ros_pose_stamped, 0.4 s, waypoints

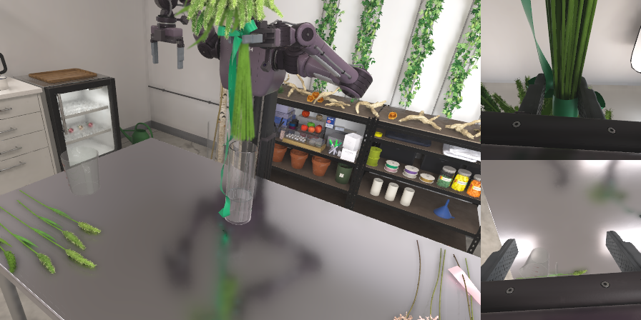R 504 -94 449, 0 0 -100, 0 100 0, 110. L 619 278 576, 100 -9 -1, 9 99 12, 36. Camera 1364 739 658, -78 -45 -45, -53 85 8
right_pose: {position: {x: 0.5035, y: -0.0938, z: 0.4492}, orientation: {x: 0.000, y: -1.000, z: 0.001, w: 0.001}}
right_gripper: {position: 0.1100}
left_pose: {position: {x: 0.6193, y: 0.2775, z: 0.5762}, orientation: {x: 0.073, y: 0.707, z: 0.008, w: 0.704}}
left_gripper: {position: 0.0356}

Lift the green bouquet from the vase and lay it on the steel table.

right_pose: {position: {x: 0.5033, y: -0.0939, z: 0.4492}, orientation: {x: 0.000, y: -1.000, z: 0.000, w: 0.000}}
left_pose: {position: {x: 0.6193, y: 0.2775, z: 0.5766}, orientation: {x: 0.072, y: 0.706, z: 0.007, w: 0.705}}
left_gripper: {position: 0.0004}
